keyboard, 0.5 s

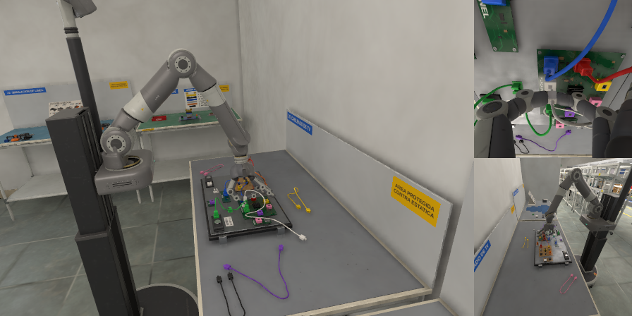R -2 662 1178, 5 98 -19, 99 -1 17, 9, tips 0 -19 157, 30 126 155, 0 14 159, -30 122 159. Base. Camera 739, -2 36 93, 100 6 0

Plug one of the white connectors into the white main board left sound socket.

> a3 f9 q1 x9
